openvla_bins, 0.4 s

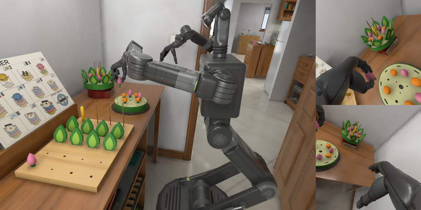R 74 -304 1361, -6 91 40, -87 -24 43, 96, tips 15 -12 123, 21 106 124, 4 106 125, -13 107 122, -28 104 102. L -229 -149 1178, -6 91 40, 92 21 -33, 20, tips 15 -29 124, 24 -64 126, 7 -63 125, -10 -42 56, -22 -42 51. Base. Camera 536, 5 -91 -40

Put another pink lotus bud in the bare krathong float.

128 128 128 128 128 128 255 128 128 128 128 128 128 128 128 128 128 128 128 128 128 128 128 172 160 128 128 128 13 128 128 128 128 128 128 128 128 128 128 128 128 128 128 128 128 128 128
